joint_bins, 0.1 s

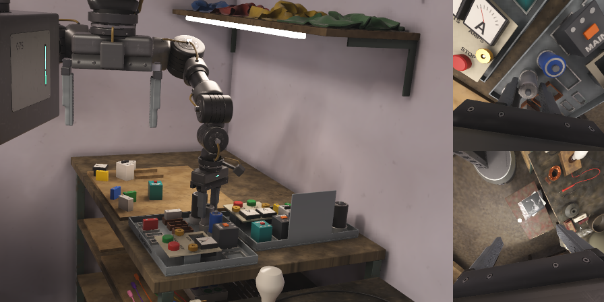R joints 154 46 -147 96 -84 38 -164, 461 -477 449, 0 0 -100, 97 26 0, 110. L joints 89 23 -118 88 -61 0 -55, 539 207 64, 0 0 -100, -51 -86 0, 42. Torso joints 837. Camera 699 -1308 628, -8 97 -25, 99 9 7

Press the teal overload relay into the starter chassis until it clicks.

128 128 128 128 128 128 128 255 129 128 128 129 127 128 129 98 128
